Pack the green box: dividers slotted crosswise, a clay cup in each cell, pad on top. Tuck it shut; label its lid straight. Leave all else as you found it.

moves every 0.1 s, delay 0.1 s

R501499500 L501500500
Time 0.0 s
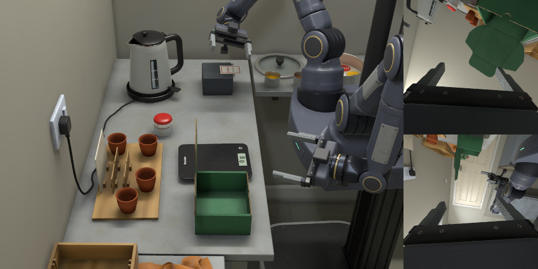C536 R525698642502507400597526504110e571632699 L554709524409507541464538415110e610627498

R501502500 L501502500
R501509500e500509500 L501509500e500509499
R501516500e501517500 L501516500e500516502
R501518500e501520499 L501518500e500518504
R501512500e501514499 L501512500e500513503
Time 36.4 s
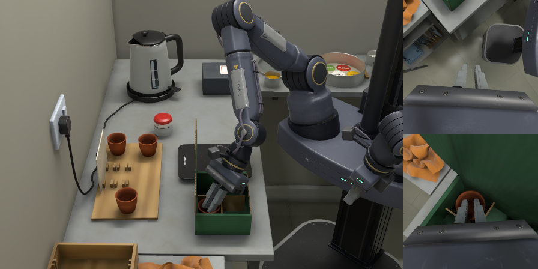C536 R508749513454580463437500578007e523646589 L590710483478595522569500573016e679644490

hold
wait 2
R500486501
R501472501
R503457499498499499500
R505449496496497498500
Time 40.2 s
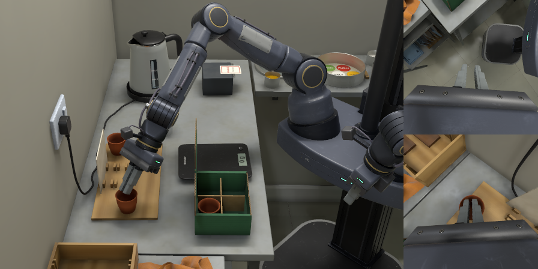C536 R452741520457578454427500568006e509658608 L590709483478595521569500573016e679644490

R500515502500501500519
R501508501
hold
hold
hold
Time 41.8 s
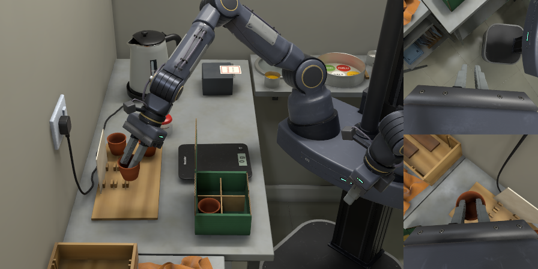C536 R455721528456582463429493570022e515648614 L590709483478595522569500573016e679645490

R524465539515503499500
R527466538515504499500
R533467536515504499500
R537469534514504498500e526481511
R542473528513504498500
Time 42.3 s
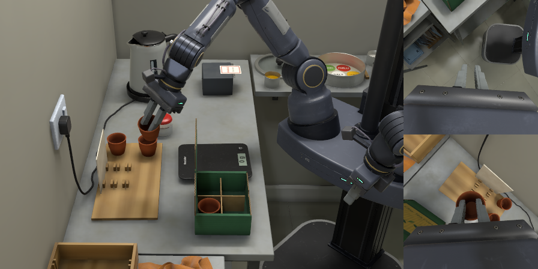C536 R469704547455589487433476570022e529634621 L590709483478595522569500573016e679645490

R545478522511505498500
R551484514509504498500
R554490507506504498500
R555498497503503498500
R553505489499503498500
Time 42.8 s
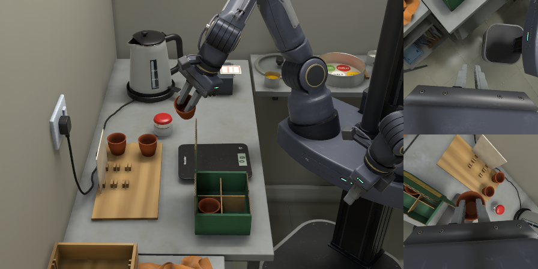C536 R493695555458591504437467570022e542627626 L590709483478595522569500573016e679645490

R549513480496502499500
R544519474493502500500
R538524468490501501500
R533526465488500502500e485506480
R528529462487499502500
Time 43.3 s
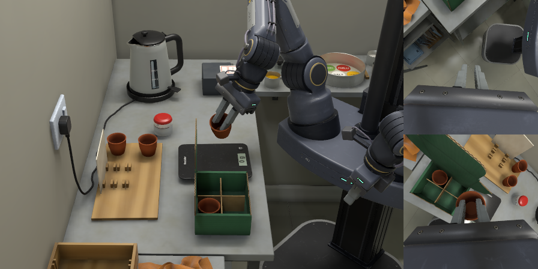C536 R516704543458590495439475575022e542626621 L590709483478595521569500573016e679645490

R523532459485499503500
R516532458484499504500
R512534457482498504500
R507534459483498504500
R503533466485498504500
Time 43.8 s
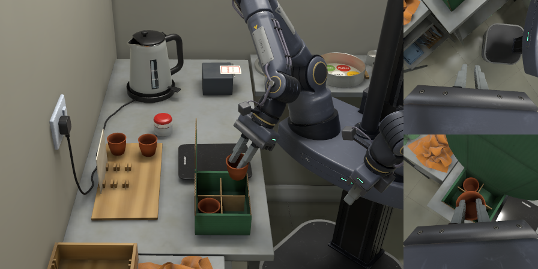C536 R526721521453583471438493578022e534631605 L590710483478595521569500573016e679644490

R497529478490499503500
R492522492e488514486
R492512500
hold
hold
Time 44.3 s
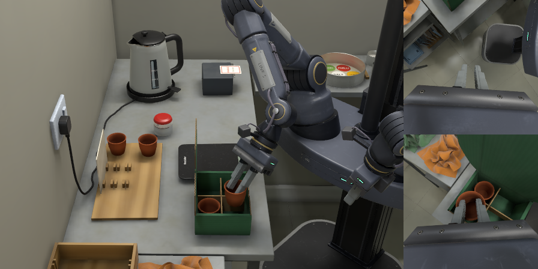C536 R524732513451578461438500578022e529638593 L590710483478595521569500573016e679645490

hold
hold
hold
R499499501
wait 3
R501511502
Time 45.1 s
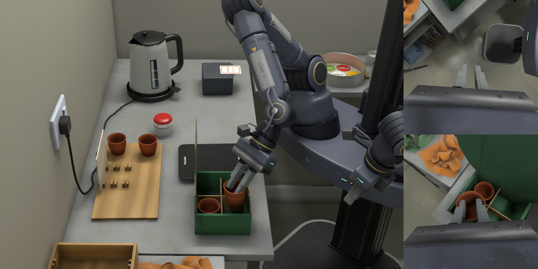C536 R524732513451578461438500578022e529638593 L590709483478595522569500573016e679645490

R501524502499500500500
R501534502
R501534501
R501526501
R501518501
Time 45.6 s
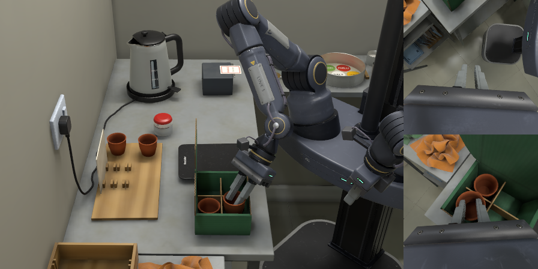C536 R524744514451578460438500578022e525645587 L590710483478595522569500573016e679645490

R500508502
hold
R500500501
R500500501500500500490
R500499501500500500490
R500499501500500500490
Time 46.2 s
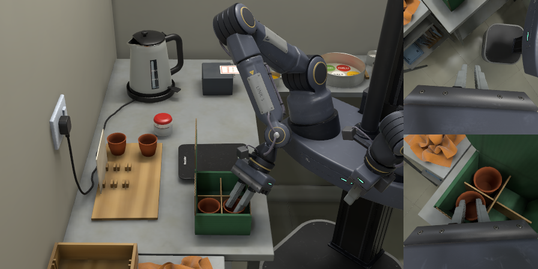C536 R524749514451578460438500578022e524648584 L590709483478595521569500573016e679645490

hold
R500500501500500500493
hold
hold
hold
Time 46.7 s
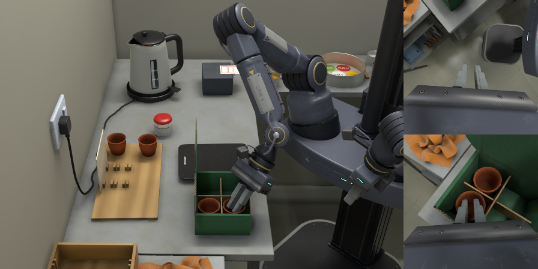C536 R524749514451578461438500578012e524648584 L590709483478595522569500573016e679645490

hold
hold
R501487501
R501474502
R499463511499501499500
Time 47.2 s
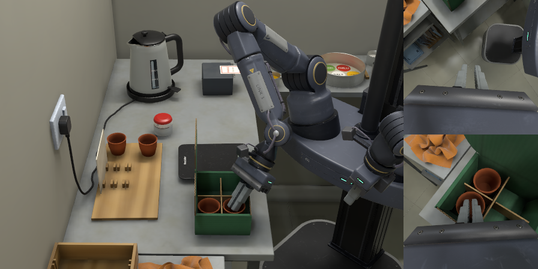C536 R524746514451578461438500578005e524647584 L590710483478595522569500573016e679645490

R498464523500504497500
R495474538501506494500
R493487549501508492500
R489496555503509492500
R487499555506509492500
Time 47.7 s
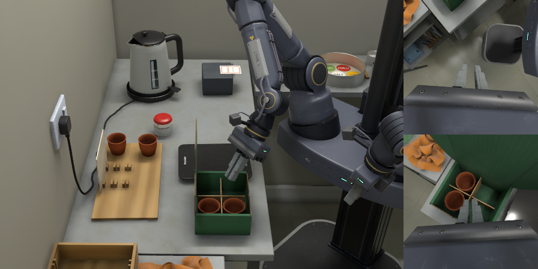C536 R521734530454582466445505584005e531634604 L590709483478595522569500573016e679645490

R483499555508508493500
R480499552509507494500
R475499551510506495500
R471499548510505496500
R467499545509504497500e506499518
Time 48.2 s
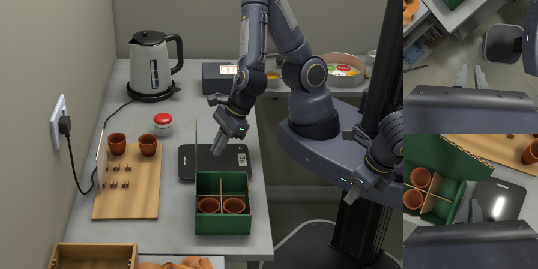C536 R511733557461591484457497590005e539628623 L590709483478595522569500573016e679645490

R462499542508503499500
R458498537505502501500
R455498532502501503500
R453498527498500505500
R450498524496499506500
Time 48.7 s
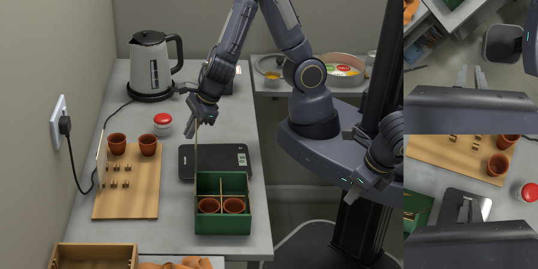C536 R489733575460591494460489591005e542627630 L590709483478595522569500573016e679645489

R450498519492499507500
R450499515490498508500
R453505513489498508500
R463511509491498506500
R479517506494499504500
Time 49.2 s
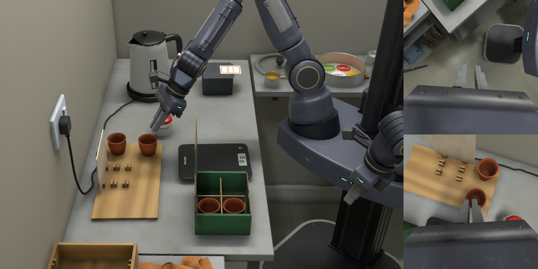C536 R464734584450584479459498591005e537630633 L590709483478595521569500573016e679645490

R492519502e485509495
R501513499
hold
hold
hold
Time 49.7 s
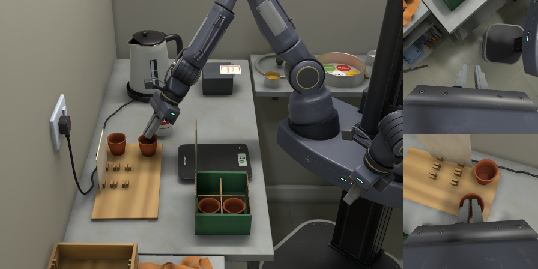C536 R460741584448582476458500591005e531634632 L590709483478595521569500573016e679645490

hold
hold
hold
R502499499
hold
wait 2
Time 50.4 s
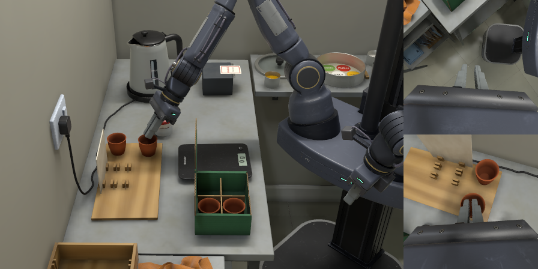C536 R461740584448582476458500591005e531634632 L590709483478595521569500573016e679645490

R500507502
R500514502
R500517502
R500515502500500500519
R500509502
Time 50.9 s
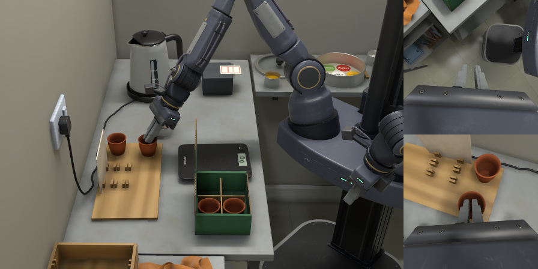C536 R460746584448582476458500591005e529636630 L590709483478595521569500573016e679645490

hold
hold
hold
hold
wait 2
R501487501501500500500
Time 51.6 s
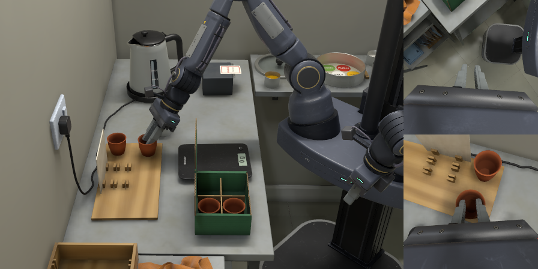C536 R460747584448582476458500591022e527637630 L590709483478595521569500573016e679645490

R501474501
R502459499
R506453500
R521458495499498500500
R537473491499496500500
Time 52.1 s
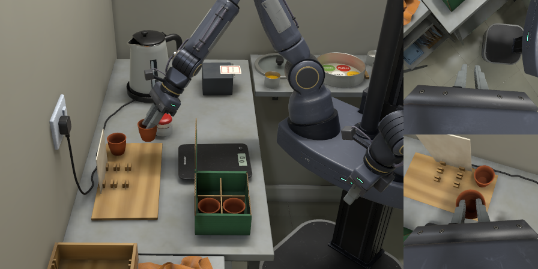C536 R461731584448582477458499591022e536631634 L590709483478595521569500573016e679644490

R548487488500496500500
R552496487500496500500
R554502486500495499500
R555503487500495499500
R553502486500495500500
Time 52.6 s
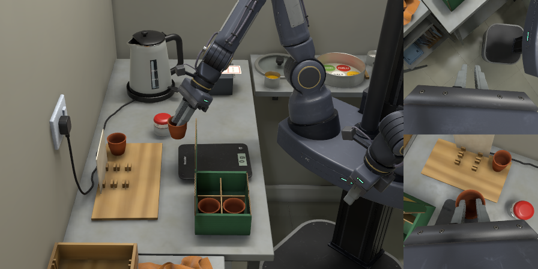C536 R486726578450582472451500587022e553623635 L590709483478595522569500573016e679645489

R553502484500496500500
R548502476500496500500
R539502467500497500500
R527502457499497499500
R517501451499497499500
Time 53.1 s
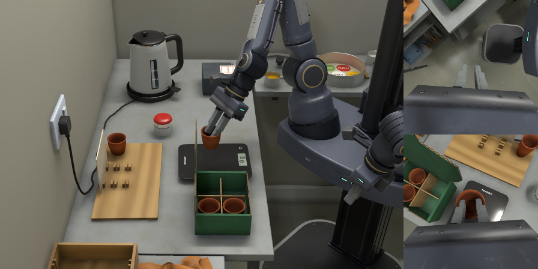C536 R510727566452582469445499584022e558622635 L590709483478595521569500573016e678645489

R505501448500496500500e452515474
R496500447500495500500
R490500447499495500500
R489501451499495500500
R492508465500496500500
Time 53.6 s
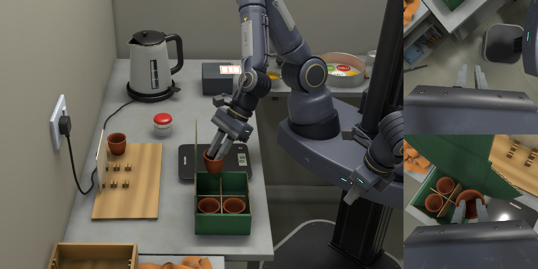C536 R511728539455582465439500579022e536629622 L590709483478595521569500573016e679645490

R496513483
R499509496
R500504500
hold
hold
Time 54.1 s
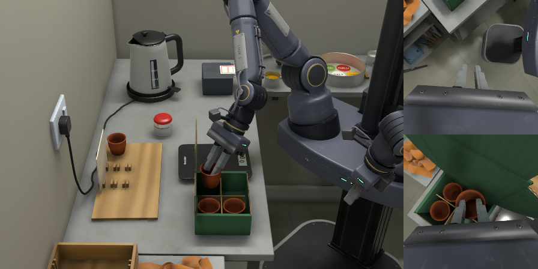C536 R509732532456582465437500578022e528635613 L590709483478595521569500573016e679644490

hold
hold
R500499502
hold
R500499502
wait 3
R499511500
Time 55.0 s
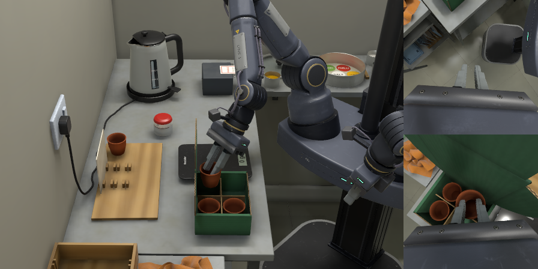C536 R509732532456582465437500578022e528635613 L590709483478595522569500573016e679645490

R497524500
R497533500
R498533501
R500527501
R500519501
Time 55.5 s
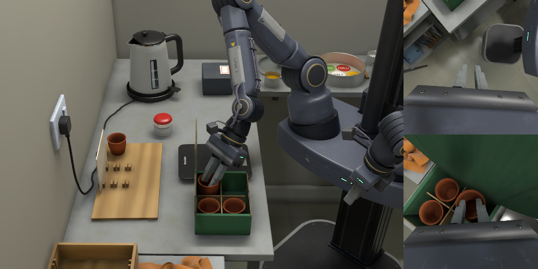C536 R508744532456583465437500578022e522641607 L590709483478595521569500573016e679645490

R500508501
hold
R501499501
R501499501499500500490
R501499501499500500490
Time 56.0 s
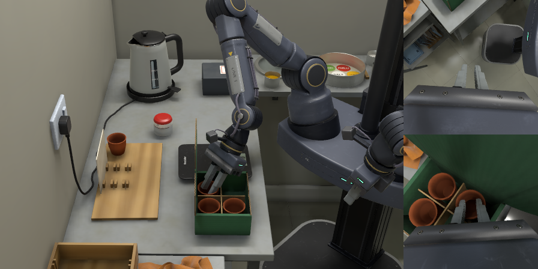C536 R507749532456582465437500578022e519644605 L590709483478595521569500573016e679644490

R500500501500500500490
hold
hold
R501499501500500500496
hold
hold
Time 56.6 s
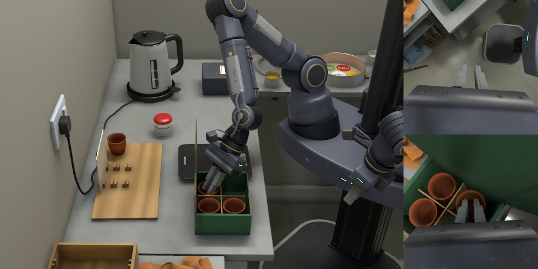C536 R507749532456582465437500578012e519644605 L590709483478595521569500573016e679645490

hold
hold
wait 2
R500487501
R501473503e513484514
R504463512503501500500e523476522
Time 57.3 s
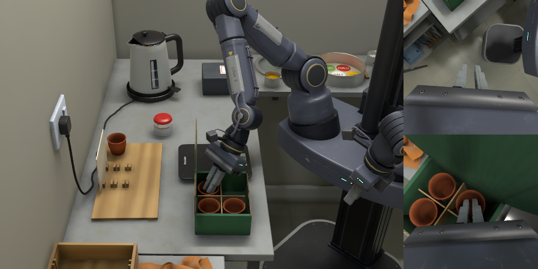C536 R507748532456583465437500578006e520643606 L590710483478595522569500573016e679645490

R506463526507503499500e529473526
R508474541512504498500e529476526
R507486553515506497500e525482524
R499493559516508497500
R489493557514509498500
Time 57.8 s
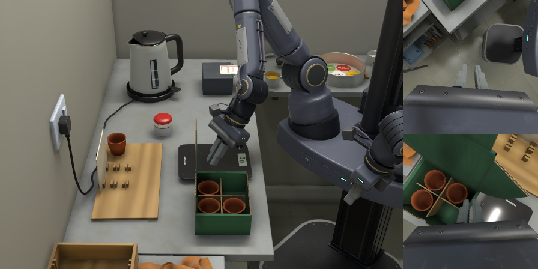C536 R510733547456587480442489581006e533631619 L590709483478595522569500573016e679644490

R477493552510509499500
R466493547507510500500
R458494537503509501500
R453495530500508501500
R449496524497506502500
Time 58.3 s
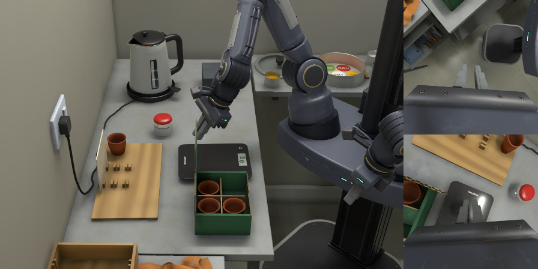C536 R496730571456590501455477586006e541627628 L590709483478595522569500573016e679645490

R448497520496505503500
R447498516494504504500
R446499514493504504500e483511506
R445501512491502505500
R445502510490501505500
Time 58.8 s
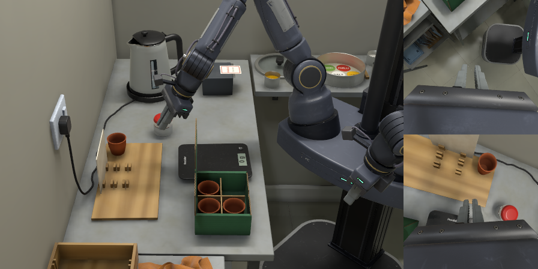C536 R469729581452588497464483592006e537630631 L590709483478595521569500573016e679645490

R445503508489499506500
R446505507489498506500
R452511507490498506500
R461516505491498505500
R478521502
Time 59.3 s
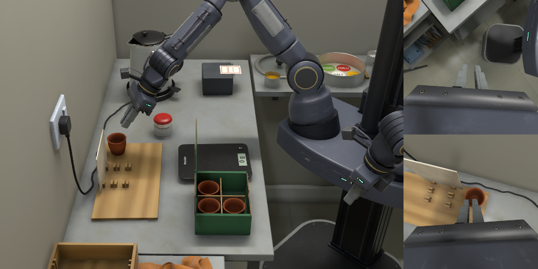C536 R441732585445582482464496593006e525640635 L590709483478595521569500573016e679644490

R492522500497499502500
R500514498
hold
hold
hold
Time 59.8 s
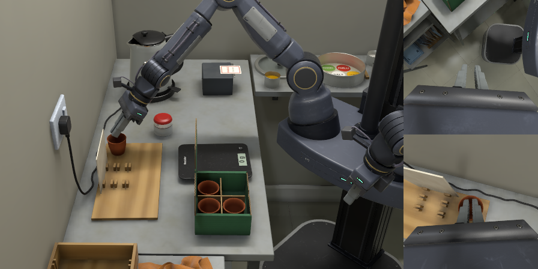C536 R435741585443579476462500593006e519646635 L590709483478595521569500573016e679644490

hold
hold
R502499499
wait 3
R501506501
R502513501e494506496
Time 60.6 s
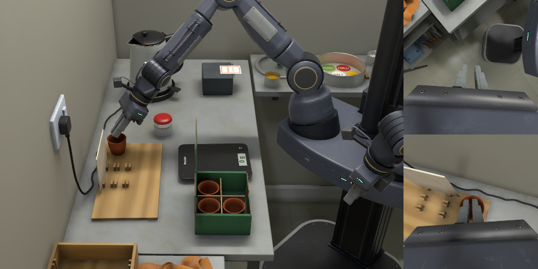C536 R435740585443579476462500593006e519646634 L590709483478595521569500573016e679644490

R502517501501500500500e493507494
R502515501501500500518
R502509500
hold
hold
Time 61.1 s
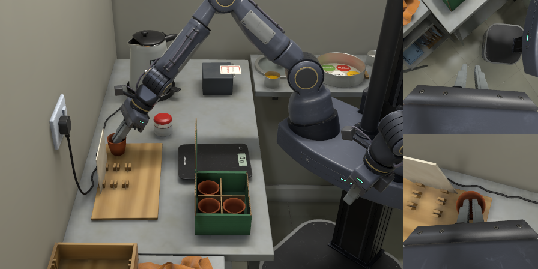C536 R436747585443579477462500593006e517648631 L590709483478595521569500573016e679645490

hold
hold
hold
hold
R501487501
R501473501
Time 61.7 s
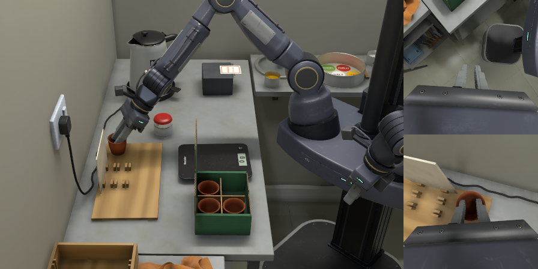C536 R436747585443579477462499593022e517648631 L590709483478595521569500573016e679645490

R502457500
R507452498
R522458494500499500500
R538472490500498500500
R549487487500497500500
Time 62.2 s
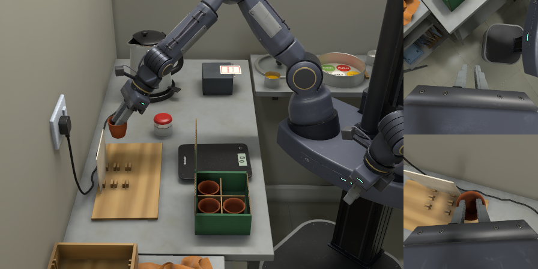C536 R439729584443579477462499593023e526640637 L590709483478595521569500573016e679645490

R552496486500496500500
R554500485499496500500
R554501485499497500500e525484497
R554501486500497500500
R554502485500497500500
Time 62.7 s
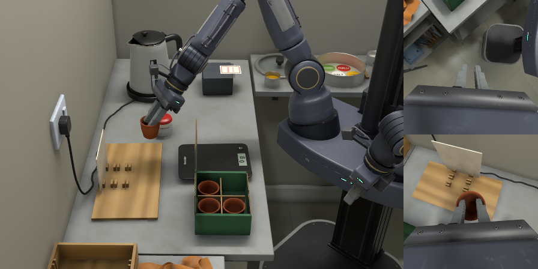C536 R466726577444579473457500590023e541628634 L590709483478595522569500573016e679645490

R554501483500497499500
R552502483500497499500
R552501483500497500500
R553502482500497500500
R553501481500496500500
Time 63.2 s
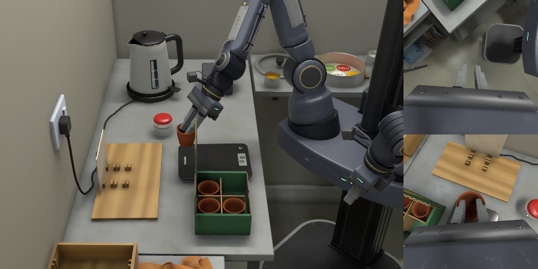C536 R493727569446579471452499588023e551624634 L590709483478595522569500573016e678645490

R551501480500496499500
R549501476500496499500
R545502470499496499500
R534502460499495500500
R520501451500494500500
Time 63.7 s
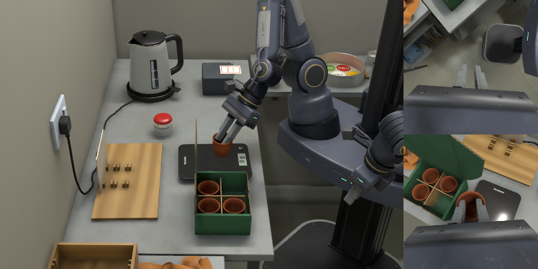C536 R519727558448579467446500584023e549624630 L590709483478595521569500573016e678645489

R508501447500494500500e459518461
R502502449500494500500
R500508465500496500500
R500512481500497500500
R500510494
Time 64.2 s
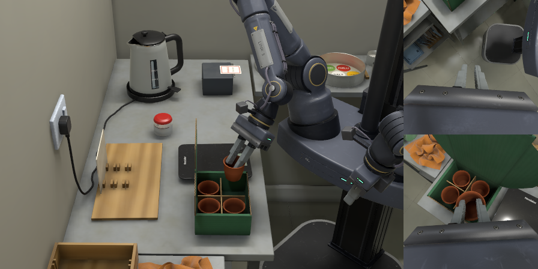C536 R524730533451579463438499579023e531633611 L590710483478595521569500573016e679645490

hold
R500500501499500500500
hold
hold
hold
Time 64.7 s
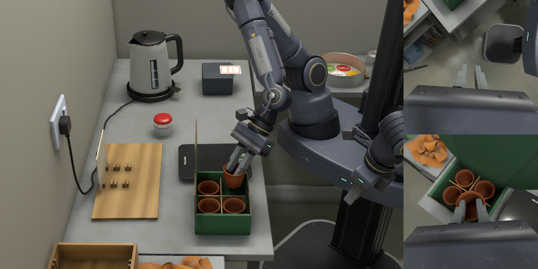C536 R524732531452579462437500578023e529635608 L590709483478595521569500573016e679645490

hold
R500499502
hold
R500499502
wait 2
R500512501
R500525501
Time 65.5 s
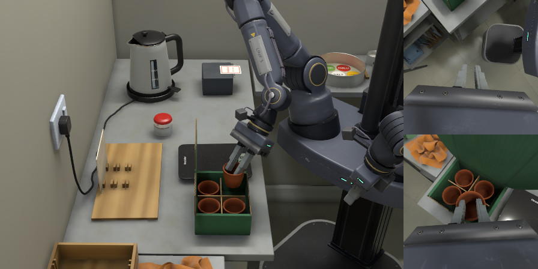C536 R524732532452579462437500578023e529634609 L590709483478595522569500573016e679645490

R501533501
R501532501
R501527501
R501519501
R501508501
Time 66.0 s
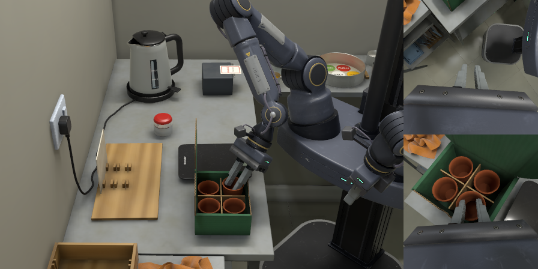C536 R524747532452579462437500578023e521644599 L590709483478595521569500573016e679645490

R500502501
hold
R500500501500500500490
R500500501500500500490
R500500501500500500490
hold
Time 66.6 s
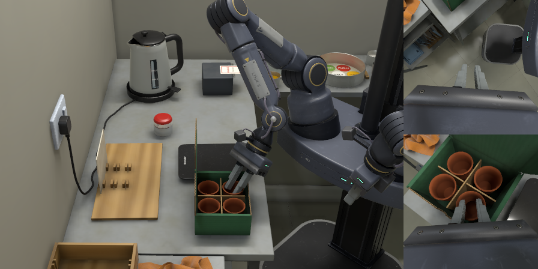C536 R524749532452579462437500578019e520646597 L590710483478595522569500573016e679645490

R500500500500500500495
hold
R501499501
hold
hold
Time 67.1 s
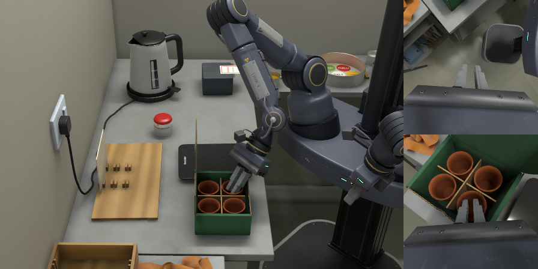C536 R524749532452579462438500578006e520646597 L590709483478595522569500573016e679645490

hold
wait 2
R500486501
R500472502500500501512
R497457505503501501500
R494451510507501501500
